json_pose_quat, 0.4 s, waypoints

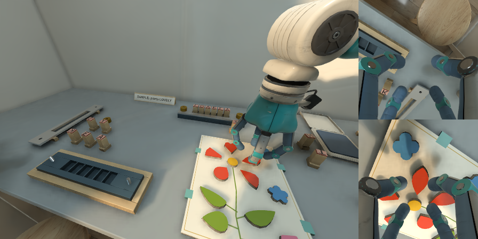R 336 -215 46, 1 0 -100, -76 65 -1, 38, tips 0 -27 123, 25 0 123, 0 24 123, -25 0 123. L 368 291 135, 0 -1 -100, -80 60 -1, 47, tips 0 30 123, 30 0 123, 0 -30 123, -30 0 123. Base. Head -10 33. Camera 164 -16 260, 82 -15 -55, -18 -98 0
{"right": {"position": [0.336, -0.215, 0.046], "rotation": [0.006, -0.421, 0.907, -0.002], "gripper": 0.038, "thumb": [0.000, -0.027, 0.123], "index": [0.025, 0.000, 0.123], "middle": [0.000, 0.024, 0.123], "ring": [-0.025, 0.000, 0.123]}, "left": {"position": [0.368, 0.291, 0.135], "rotation": [0.000, 0.445, -0.896, 0.004], "gripper": 0.047, "thumb": [0.000, 0.030, 0.123], "index": [0.030, 0.000, 0.123], "middle": [0.000, -0.030, 0.123], "ring": [-0.030, 0.000, 0.123]}, "base": [0.000, 0.000, 0.000], "head": [-0.180, 0.579]}

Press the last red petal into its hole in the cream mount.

{"right": {"position": [0.352, -0.180, 0.096], "rotation": [0.004, -0.626, 0.780, -0.002], "gripper": 0.062, "thumb": [0.000, -0.037, 0.123], "index": [0.037, 0.000, 0.123], "middle": [0.000, 0.038, 0.123], "ring": [-0.037, 0.000, 0.123]}, "left": {"gripper": 0.046}, "base": [-0.001, 0.000, -0.001]}
